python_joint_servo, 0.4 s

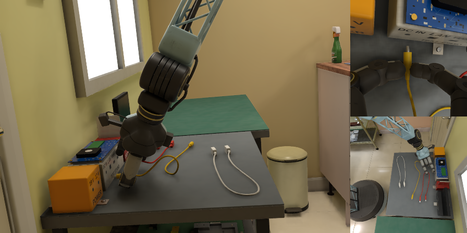R joints 1 74 8 71 108 -33 -14, 943 -72 824, 34 -41 -85, -30 -90 31, 4, tips 0 -16 158, 30 94 176, 0 11 159, -30 99 174. Torso joints 679. Camera 1006 782 1126, -22 -96 -20, -97 24 -10
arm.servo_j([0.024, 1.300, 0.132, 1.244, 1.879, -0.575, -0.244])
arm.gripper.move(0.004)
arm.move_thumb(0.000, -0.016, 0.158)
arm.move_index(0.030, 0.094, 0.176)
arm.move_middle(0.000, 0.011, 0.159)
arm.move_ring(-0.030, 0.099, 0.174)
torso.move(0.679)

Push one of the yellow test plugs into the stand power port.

arm.servo_j([-0.114, 1.321, 0.003, 1.239, 1.792, -0.676, -0.088])
arm.gripper.move(0.000)
arm.move_thumb(0.000, -0.003, 0.150)
arm.move_middle(0.000, -0.010, 0.147)
arm.move_ring(-0.030, 0.095, 0.176)
